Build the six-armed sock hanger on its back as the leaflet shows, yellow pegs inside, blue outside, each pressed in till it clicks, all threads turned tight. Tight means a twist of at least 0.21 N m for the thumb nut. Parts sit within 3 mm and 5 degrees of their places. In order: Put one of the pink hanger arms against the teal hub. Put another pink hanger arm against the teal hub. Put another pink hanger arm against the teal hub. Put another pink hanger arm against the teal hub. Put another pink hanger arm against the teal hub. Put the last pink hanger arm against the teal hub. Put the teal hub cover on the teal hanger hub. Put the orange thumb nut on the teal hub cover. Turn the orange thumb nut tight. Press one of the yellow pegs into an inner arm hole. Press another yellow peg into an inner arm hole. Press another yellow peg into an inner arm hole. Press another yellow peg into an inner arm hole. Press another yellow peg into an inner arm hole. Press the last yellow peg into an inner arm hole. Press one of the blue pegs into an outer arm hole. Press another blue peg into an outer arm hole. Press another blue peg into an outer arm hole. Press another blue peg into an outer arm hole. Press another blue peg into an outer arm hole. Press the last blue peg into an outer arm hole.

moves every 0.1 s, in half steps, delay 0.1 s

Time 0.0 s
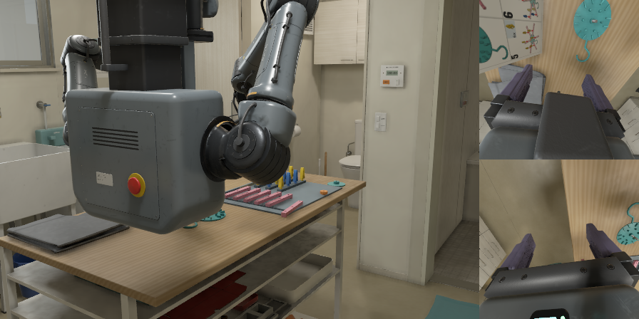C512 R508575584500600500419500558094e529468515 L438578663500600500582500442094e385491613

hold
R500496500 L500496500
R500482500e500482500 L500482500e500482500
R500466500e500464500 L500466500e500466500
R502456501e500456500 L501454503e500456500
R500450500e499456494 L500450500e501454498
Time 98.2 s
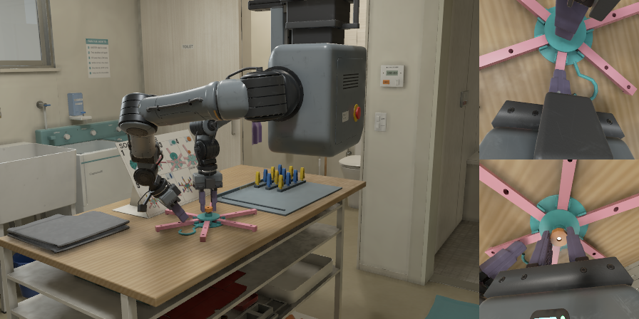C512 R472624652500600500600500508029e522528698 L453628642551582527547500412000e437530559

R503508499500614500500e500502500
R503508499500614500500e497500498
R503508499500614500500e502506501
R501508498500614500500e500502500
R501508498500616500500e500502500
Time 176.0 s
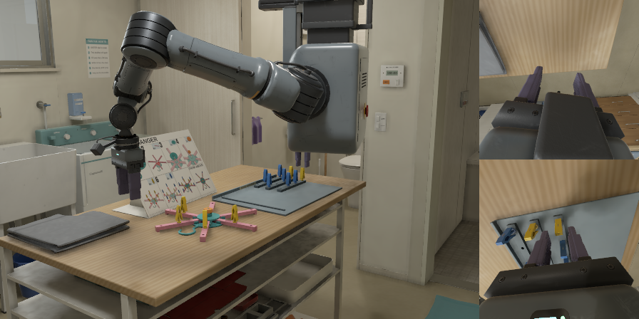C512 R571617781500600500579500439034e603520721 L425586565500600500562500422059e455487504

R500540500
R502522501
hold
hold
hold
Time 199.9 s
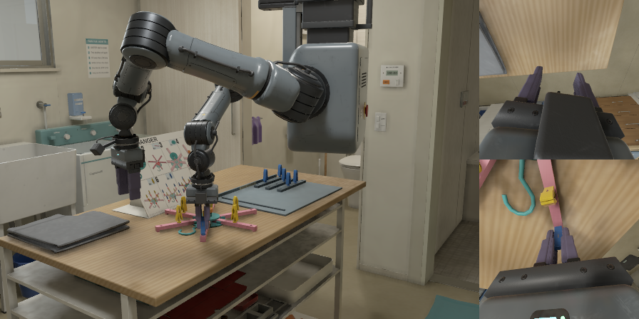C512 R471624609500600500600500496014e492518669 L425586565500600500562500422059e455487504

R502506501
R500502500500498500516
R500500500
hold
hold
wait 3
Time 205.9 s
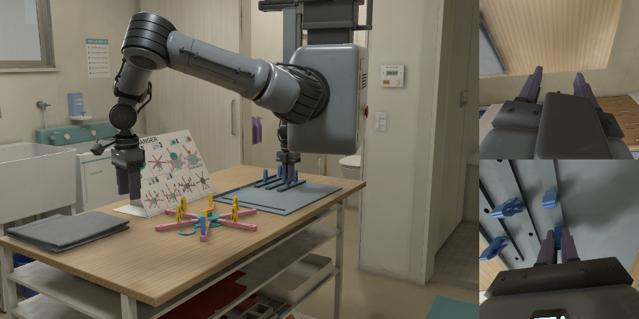C512 R553624757500600500579500439014e605519720 L425586565500600500562500422059e455488504

R498470496
R480458480500502500500
R459454457500506500500
R442464439500506500500
R434480429498506499500
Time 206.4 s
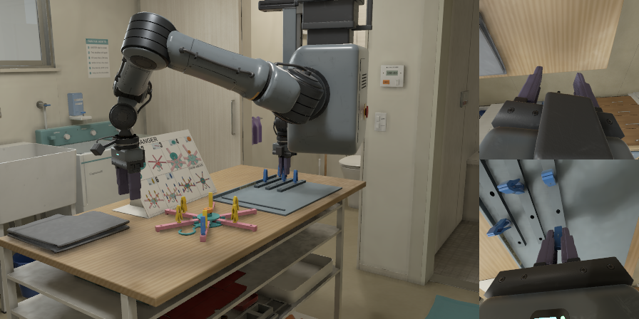C512 R546615750500600501578501437014e607518719 L425586565500600500562500422059e455488504

R429488425498508499500
R430490424500508500500
R430490424499506502500
R430490424497506501500
R429488425500508500500
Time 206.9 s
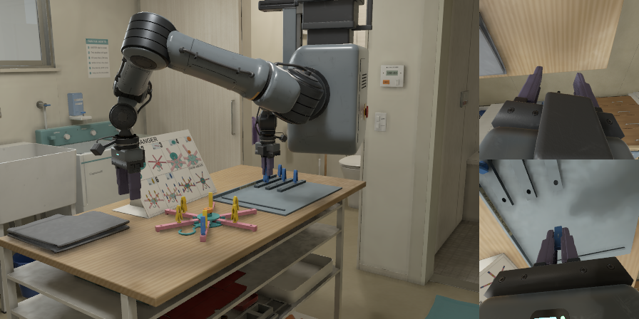C512 R527611729500600500573500432014e597519723 L425586565501600500562500422059e455488504

R430488424500508500500
R430490424498506499500
R430490424498506499500e416502508
R430490424500508500500e412494503
R429490425499508502500e408490498
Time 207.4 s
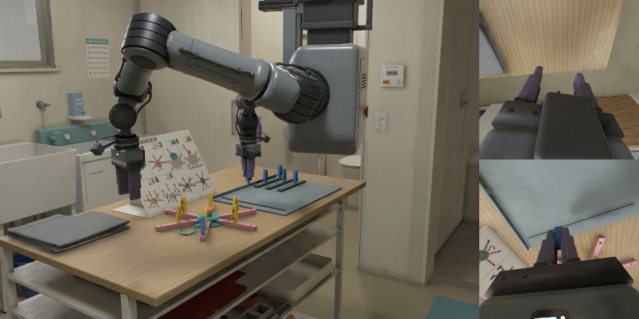C512 R507608708500600500568500427014e577521726 L425586565500600500562500422059e455488504

R430490424499506502500e404480493
R430488424500506500500e399466482 Le501498498
R429488425500508500500e396456473
R431488426500508500500e399454465
R430488424500508500500e400456456
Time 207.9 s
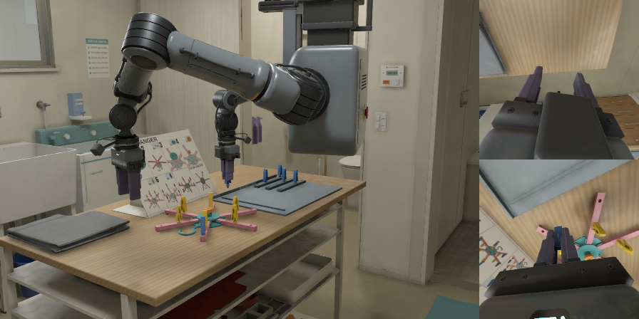C512 R485605686500600500562500422014e543511721 L426586565501600500562500422059e455488504

R429490423499506502500e407462452
R430490424499506502500e416482450
R431488426500508500500e419492445
R432490425498508499500e424496441
R430490424499506502500e427494433
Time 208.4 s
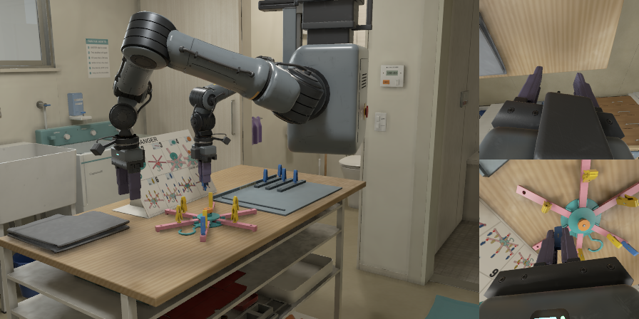C512 R465602665501600500556500417014e519506706 L425586565500600500562500422059e455487504

R430490424499506502500e431480426
R430492424500508500500e432484418
R429500425500508500500e436502415
R432512425499506502500
R433524428499506502500
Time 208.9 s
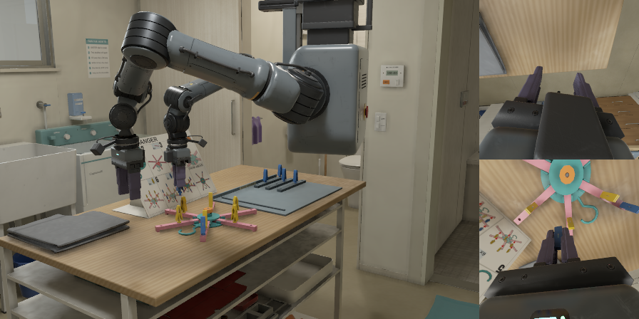C512 R445601644500600500551499414014e500505684 L425586565500600500562500422059e455487504

R438540434500506500500
R453558448502504501500
R468570465501504503500
R484560485
R495542497
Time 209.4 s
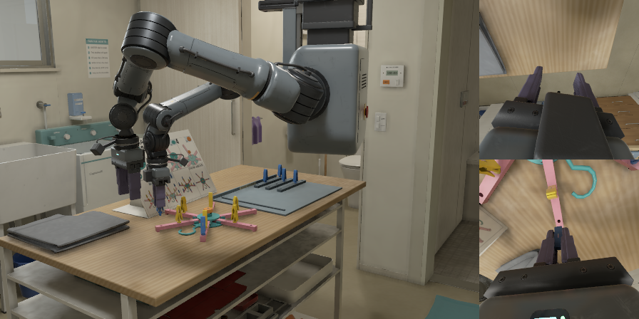C512 R433616631500600500547499412014e491517666 L425586565500600500562500422059e455487504

R499520502
hold
hold
R503508502
R507516504
R507516504
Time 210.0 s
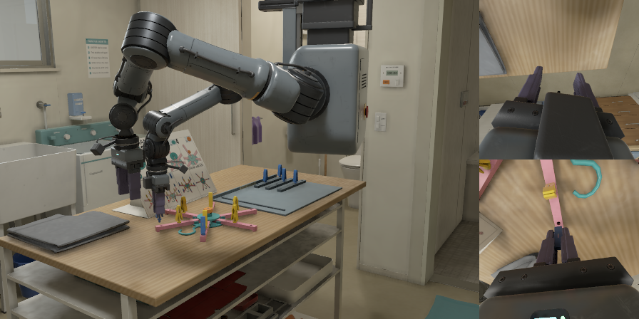C512 R433620632500600500547500412014e491519666 L425586565500600500562500422059e455487504

R502514504
R501514503
R502516501
R503518499
R503520499
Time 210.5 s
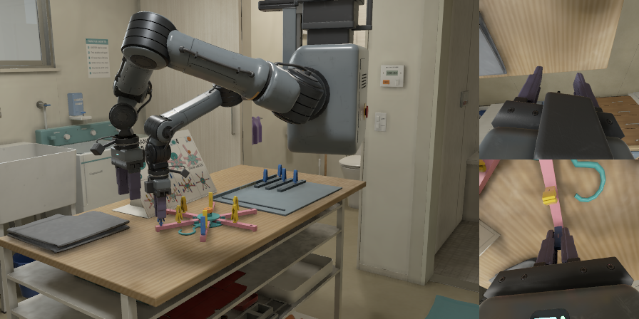C512 R434623632500600499547500412014e492521667 L425586565500600500562500422059e455487504

hold
hold
hold
R500506500
R500502500500500500516
hold
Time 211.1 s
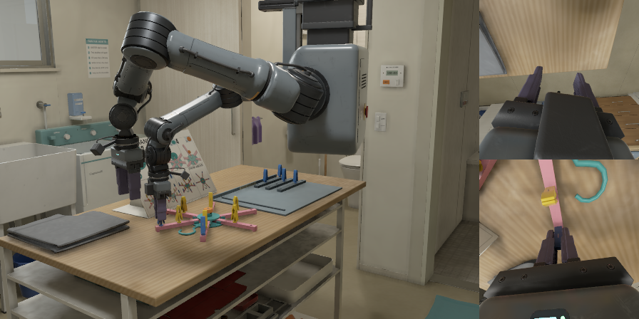C512 R434625632500600500547500412014e491522666 L425586565500600500562500422059e455487504

R500500500
hold
hold
hold
hold
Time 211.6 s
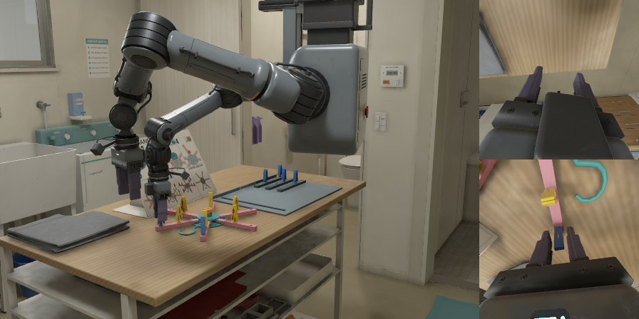C512 R434625632500600500547500412030e491522666 L425586565500600500562500422059e455487504

hold
R500486500
R499466502
R503438507
R510416514501498498500
R518410531501496498500
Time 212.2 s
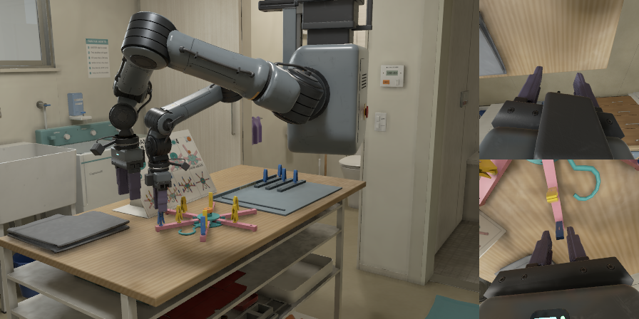C512 R435614633500600500547500412030e492518669 L425586565500600500562500422059e455487504

R531418548500496500504e528444559
R544440569500494500500e540450574
R552462581498494499500
R556482586499494497500
R558496588501492498500
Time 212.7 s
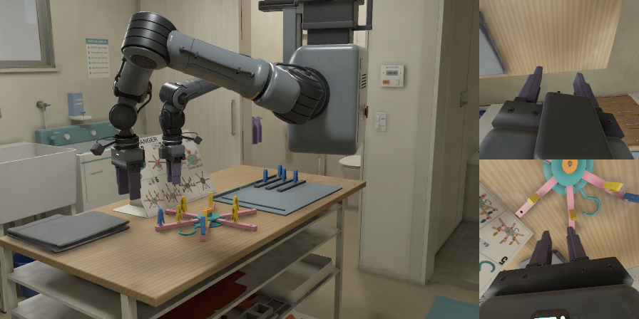C512 R447597653500600500552500415034e505504691 L425586565501600500562500422059e455487504

R558502590500492500500
R560504591500492500500e569494571
R558504590501492498500e568492561
R557504589499492497500e568494554
R558504590498494499500
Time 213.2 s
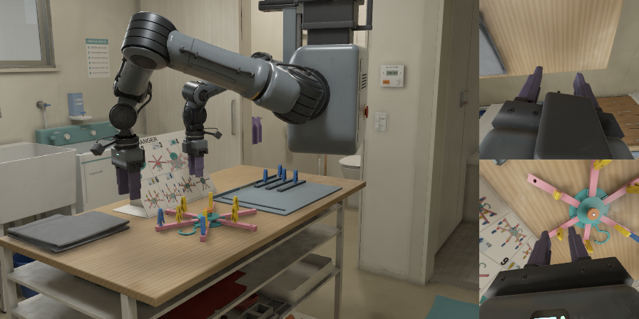C512 R464598678500600500559500419034e525502710 L425586565500600500562500422059e455487504

R558504590500494500500
R558506590500492500500
R557504589500492500500
R557504589501492498500e571504530
R557504589501492498500e572502525
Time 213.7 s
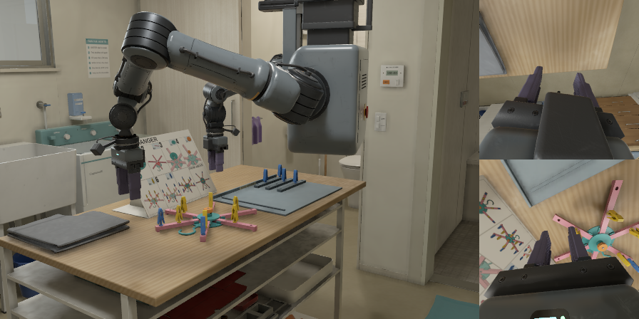C512 R481599702500600499565499424034e547504721 L425586565501600500562500422059e455487504

R557504592500494500500e574508522
R558504590500494500500e572512518
R557504589502492501500
R557504589502492501500
R558504590501492498500
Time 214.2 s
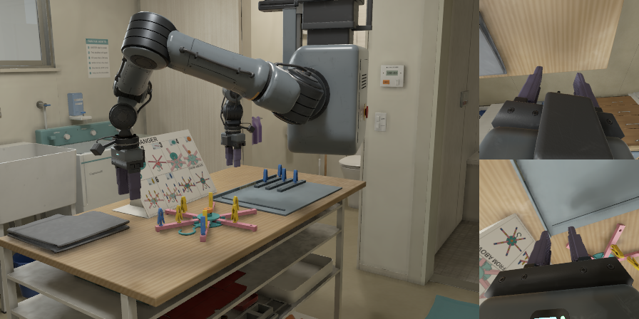C512 R497600727499600499570500429034e567508725 L425586565500600500562500422059e455487504

R558504590501492498500
R557504589500494500500
R558504590500494500500
R558502590503492499500e527506499
R557504589503492499500e520500499
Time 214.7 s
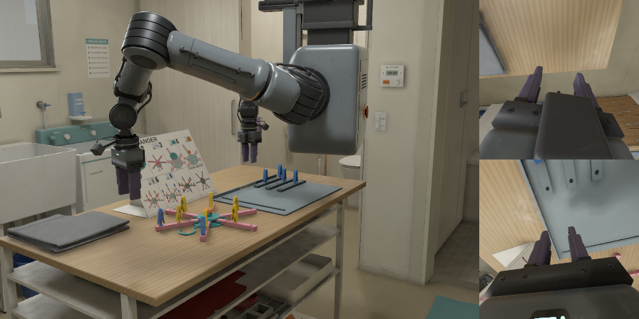C512 R514601752500600499575500434034e579512726 L425586565500600500562500422059e455487504

R555504591500492500500e516508501
R555510588500492500500e502514501
R547532574
R535552556503496499500
R520550532
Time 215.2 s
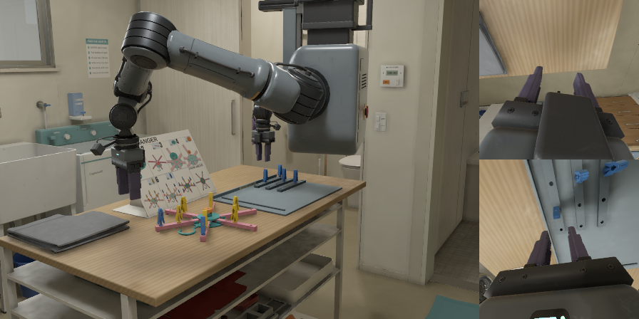C512 R527606772500600499578500438034e579514726 L425586565500600500562500422059e455487504

R505538510e490518501
R500520500500500500500
hold
hold
hold
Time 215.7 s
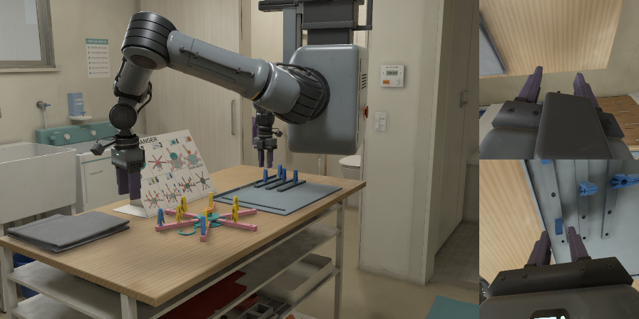C512 R529613775500600500579500439034e577517726 L425586565500600500562500422059e455487504

R500528500
R500554500500500500466
R499554497
R498540499
R500520500
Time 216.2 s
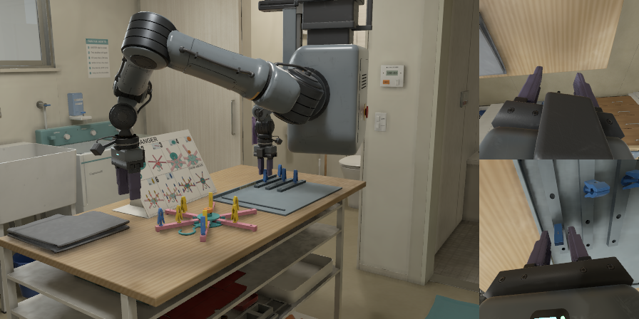C512 R529624775500600499579499439034e573520726 L425586565500600500562500422059e455487504

R500506500
hold
hold
hold
hold
R500484500
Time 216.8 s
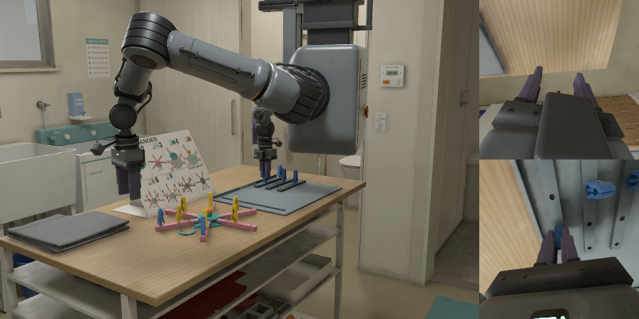C512 R529624775500600500579500439014e573520726 L425586565500600500562500422059e455487504

R501466496500498500500
R494446480500492500500
R489434455500484500500
R483446427500476500500
R479468408498470499500
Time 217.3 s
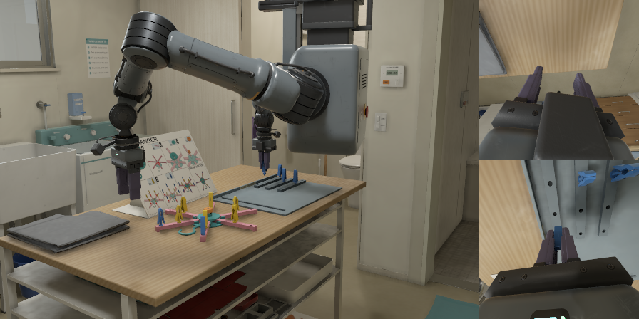C512 R526611765500600501586501448014e583517725 L425586565501600500562500422059e455487504

R477484397498466499500
R473494394498466499500
R474502393498466499500
R476504394497464501500
R476504394497464501500
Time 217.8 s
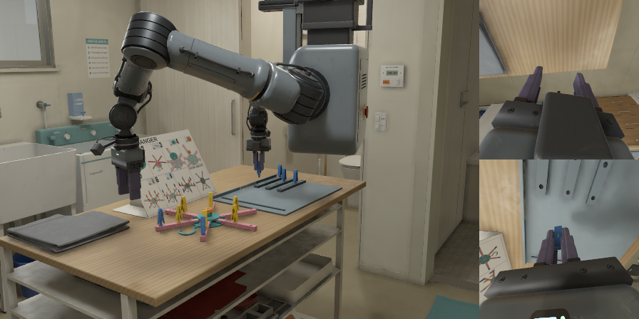C512 R519609736500600500598500479014e587518725 L425586565501600500562500422059e455487504

R475504395499466502500
R475504395500466500500
R476504394498464499500
R476504394498464499500e448488502
R479504396500466500500e441486502
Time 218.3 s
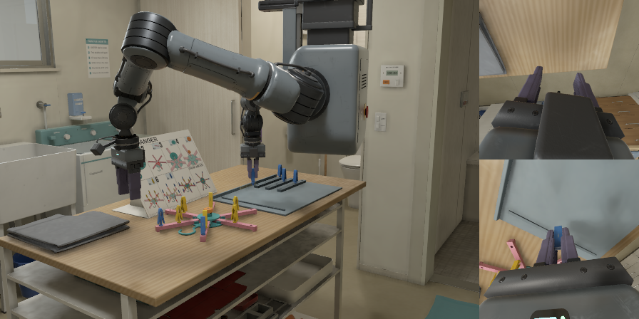C512 R512610710500600500600500510014e580517726 L425586565500600500562500422059e455487504

R480502394499466502500e435486498
R483502394497466501500e425488494
R483502394498466499500
R486504393500464500500
R490504394500464500500
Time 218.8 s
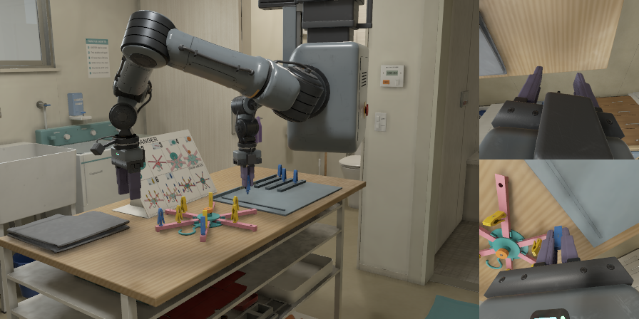C512 R506611677500600500589500546014e555514724 L425586565501600500562500422059e455487504

R495504394498466499500e403496470
R500504393498466499500e399498461
R508502393500466500500e397504450
R512502393500466500500e396504440
R515504396498466499500e402510431
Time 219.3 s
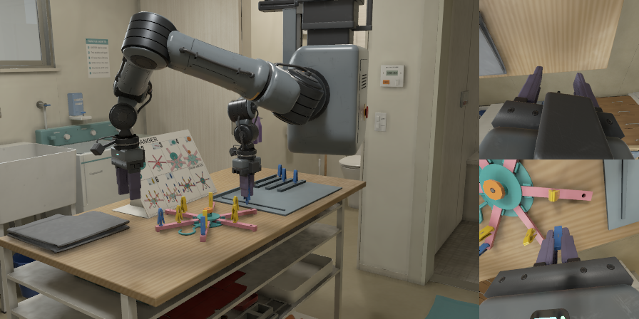C512 R507612650500600501571499570014e531514715 L425586565500600500562500422059e455487504

R515516400497470501500e407518423
R516528413499474502500
R509532446500482500500
R503530478
R501518496
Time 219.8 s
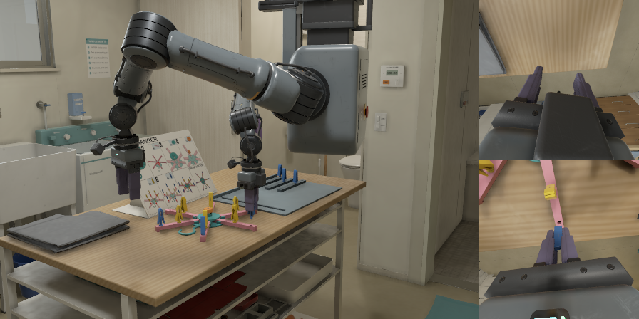C512 R509618629500600500553500585014e508521696 L425586565500600500562500422059e455487504

hold
hold
hold
R498508506500498500500
R497516508
R498516506
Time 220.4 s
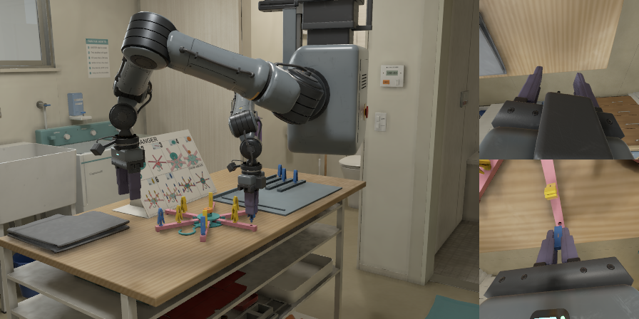C512 R509620629500600500553500585014e508522696 L425586565500600500562500422059e455487504

R499514502
R500514500
R503516499
R503518499
R503518499
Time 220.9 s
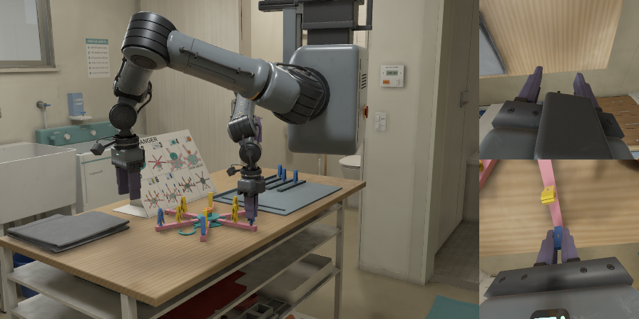C512 R509624630500600500553500585014e509525697 L425586565500600500562500422059e455487504

R503516499
R503510499
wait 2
R501506498
R500502500500500500516
R498500499
hold
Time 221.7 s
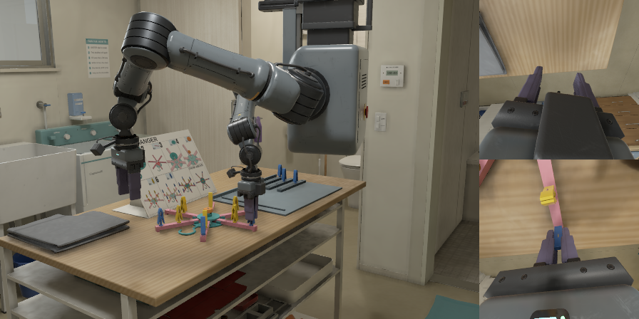C512 R509625630500600500553500585014e509526697 L425586565500600500562500422059e455487504

hold
hold
hold
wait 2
R502484501
R499464502
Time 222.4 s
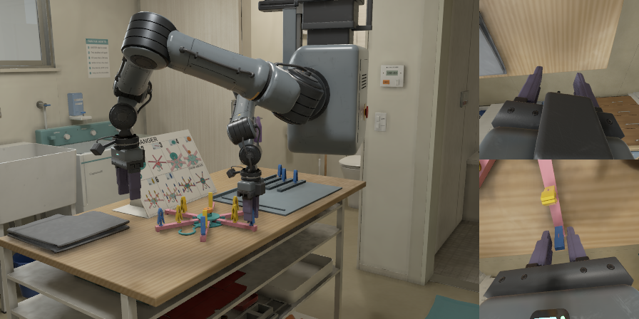C512 R509623630500600500553500585030e509525697 L425586565500600500562500422059e455487504

R492438509500502500500e505446510
R487418520500506500504e515410517
R474418543500510500500e539408535
R461432563501514498500e561432554
R450460577499518497500e568466554
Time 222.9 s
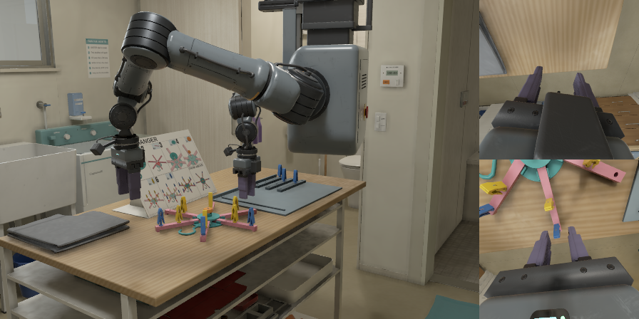C512 R504604639500600500559500581034e517505705 L425586565500600500562500422059e455487504

R443484587500520500500e565488550
R442496593500522500500
R442500593500522500500
R443502592500522500500
R445502593502522501500
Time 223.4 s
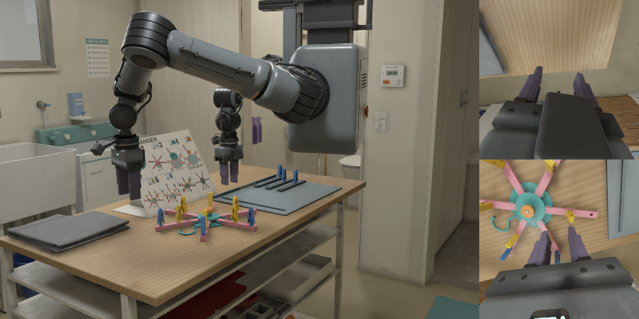C512 R490602662500600499573500569034e531505714 L425586565500600500562500422059e455487504

R451504597502524501500
R466504600500528500500e532500516
R493504603500530500500
R518502605502532501500
R543504599502536501500
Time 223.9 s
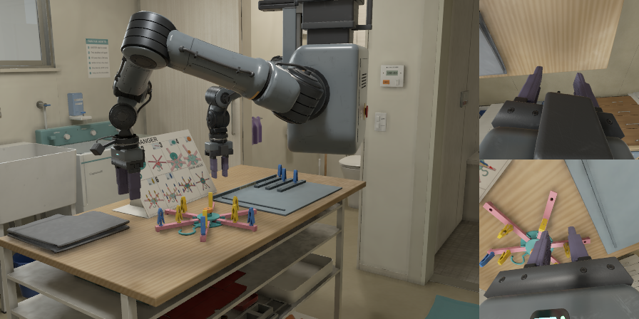C512 R483603693500600499590500544034e545507721 L425586565500600500562500422059e455487504

R554504593502536501500
R564504589501534498500
R570504583501532498500
R575504580500532500500
R577502576500532500500
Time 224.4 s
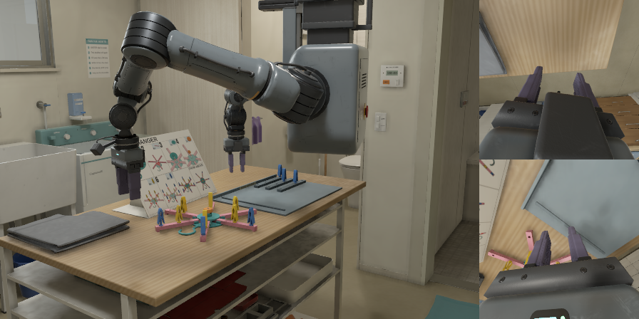C512 R499604715500600500599500516034e565511726 L425586565500600500562500422059e455487504

R578502575502532501500
R580504571502530501500
R585504572501530498500
R582502572501530498500
R580504571500530500500
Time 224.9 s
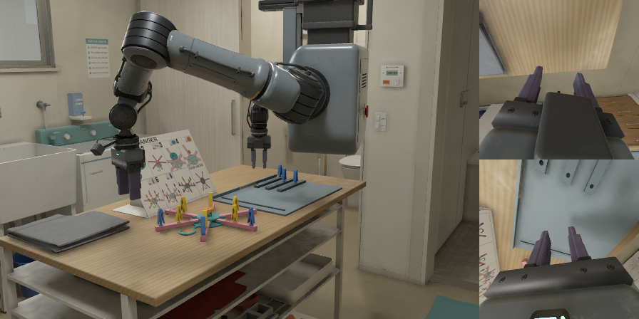C512 R525604737500600500598500483034e594519723 L425586565500600500562500422059e455487504

R583504571500532500500
R582504572500532500500
R580504571501530498500e542500487
R582502572501530498500e534490489
R582504572500530500500e528486490
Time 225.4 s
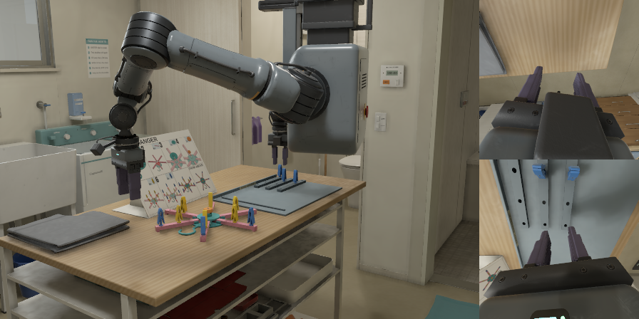C512 R548605757500600499589500454034e607521719 L425586565500600500562500422059e455487504

R576514566500528500500e516482494 Le500500500
R562526555501524498500e504484498
R538534534503514499500
R513532513502506501500
R502520501
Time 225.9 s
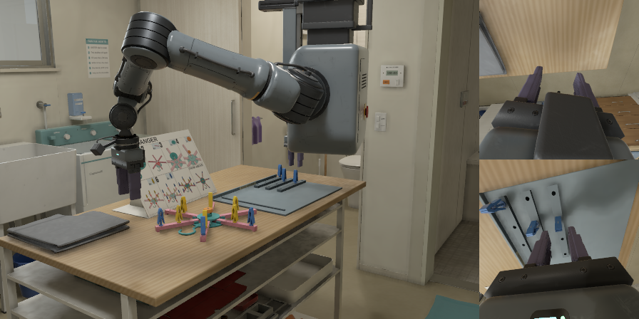C512 R562612768500600500579500439034e609518718 L425586565501600500562500422059e455487504

hold
hold
R499528502
R497552501500500500466
R498552499
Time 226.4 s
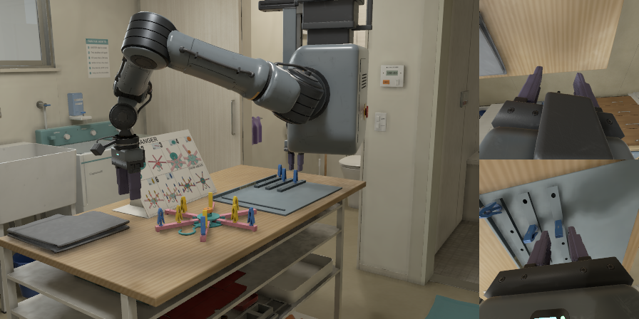C512 R562617769500600500579500439034e608518719 L425586565500600500562500422059e455487504

R500540500
R502522501
hold
hold
hold
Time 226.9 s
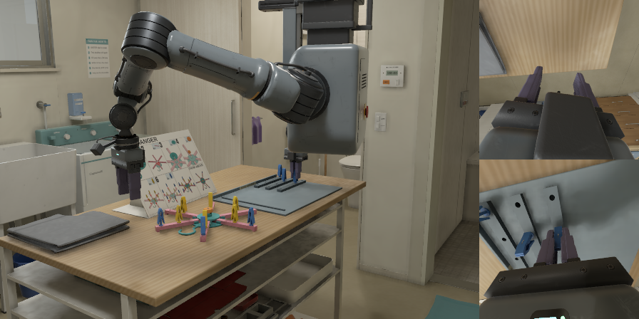C512 R562624769500600500579500439014e604519720 L425586565500600500562500422059e455487504

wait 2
R498486499
R495470497
R476460482500508500500
R453458462500516500500
R434472448498522499500
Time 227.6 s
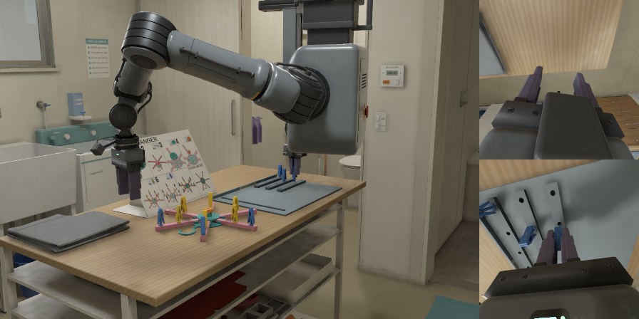C512 R558617766500600500576500435014e607518719 L426586565501600500562500422059e455487504

R422488440498526499500
R416496438500528500500
R417498437500528500500
R419498438500528500500
R417498437500528500500
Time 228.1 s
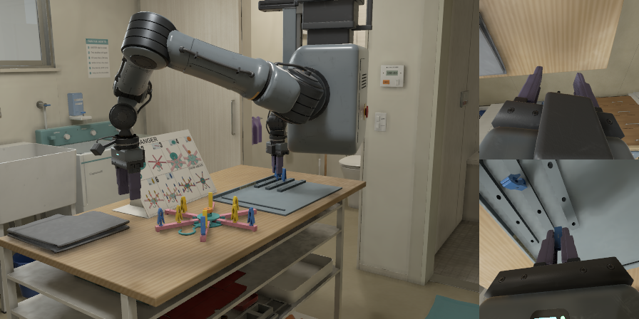C512 R536614749500600500558500418014e597519723 L425586565500600500562500422059e455487504

R417498437498528499500
R417498437497528501500
R417498437499528502500
R419498438500528500500e428502508
R419498438500528500500
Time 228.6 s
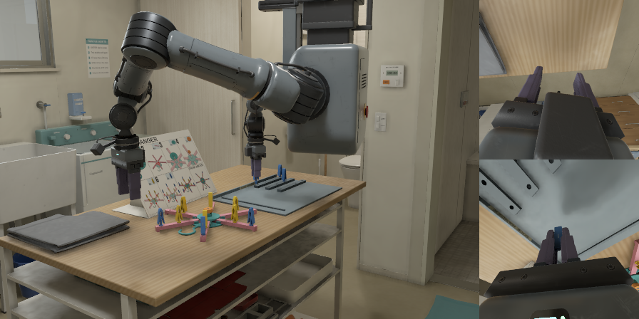C512 R513614732500600500534500406014e579521726 L425586565500600500562500422059e455487504

R416496438500528500500
R419500438500528500500
R417498437500528500500
R417498437500526500500e410496484
R417498437499526502500e408480481
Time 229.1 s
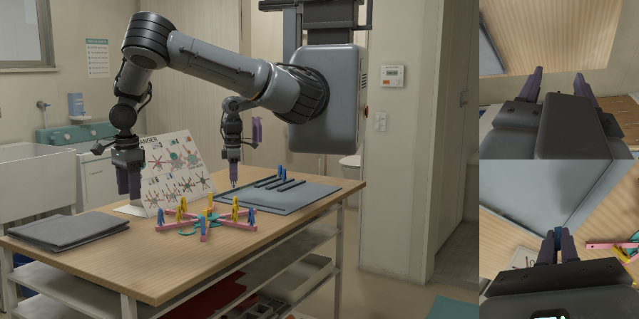C512 R491613717500600500510500400014e560523725 L425586565500600500562500422059e455487504

R416496438499528502500e408478473
R419498438500528500500e408484466
R417500437500528500500e409478457
R419498438500528500500e410480451 Le500502500
R418494439500528500500e417494448
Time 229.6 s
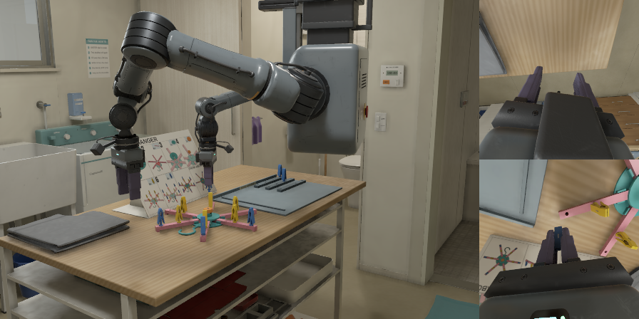C512 R468613699500600500483500401014e534518717 L425586565501600500562500422059e455487504

R416498438500528500500e418504442
R419500438502528501500
R419500438501526503500
R424512441499524502500
R436524449500522500500
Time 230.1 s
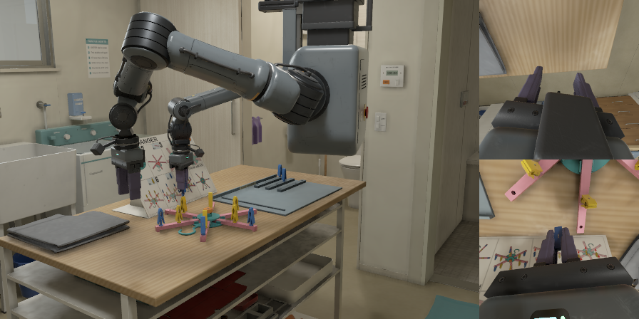C512 R442613681500600500455500411014e507520696 L425586565500600500562500422059e455488504

R460530469500514500500
R483528489
R497518501
R500506500502500501500
hold
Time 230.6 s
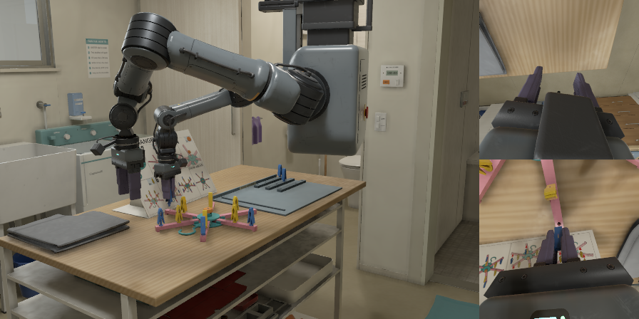C512 R435619675500600500448500415014e502524689 L425586565500600500562500422059e455488504

hold
R502506497
R505514496
R504518498
R503516499
